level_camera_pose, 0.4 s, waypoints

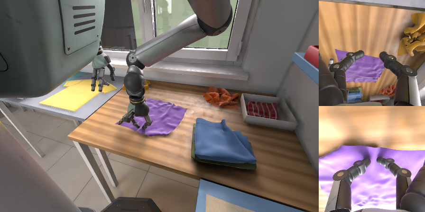R -106 465 499, -1 100 6, -94 -3 34, 11, tips 0 -12 144, 23 103 129, 0 17 146, -23 102 129. L -280 323 708, 13 99 6, 34 -11 93, 31, tips 0 25 145, 23 -102 129, 0 -23 147, -23 -103 129. Base. Camera 482, -3 58 82, 100 5 0
R473616375499600506406497534011t500500500i500500500m500500500r500500500 L430581427513599506534489593031t500500500i500500500m500500500r500500500 B500500500

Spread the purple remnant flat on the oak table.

R473617372499600505406497534018t500493505m500501500 L430581427513599506534489593030i500501500
